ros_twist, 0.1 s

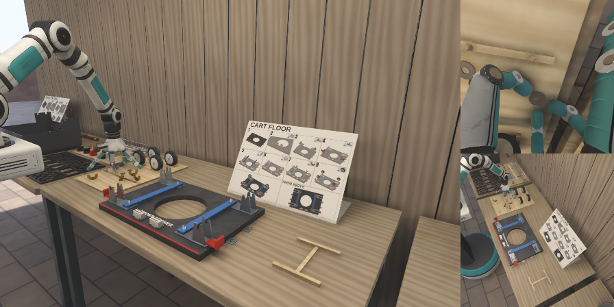R 575 209 7, 0 0 -100, 70 72 0, 33, tips 0 -25 132, 113 -37 129, 15 20 132, -14 20 132, -113 -37 129. Base. Camera -150 -1007 464, 77 57 -28, 60 -80 1

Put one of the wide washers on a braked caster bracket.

twist: {linear: {x: 0.000, y: 0.000, z: 0.000}, angular: {x: 0.00, y: 0.00, z: 0.00}}
gripper: {position: 0.025}
thumb: {thumb_x: 0.000, thumb_y: 0.020, thumb_z: 0.000}
index: {index_x: 0.000, index_y: 0.000, index_z: 0.000}
middle: {middle_x: -0.010, middle_y: -0.010, middle_z: 0.000}
ring: {ring_x: 0.010, ring_y: -0.010, ring_z: 0.000}
little: {little_x: 0.000, little_y: 0.000, little_z: 0.000}
cmd_vel: {linear: {x: 0.000, y: 0.000}, angular: {z: 0.00}}
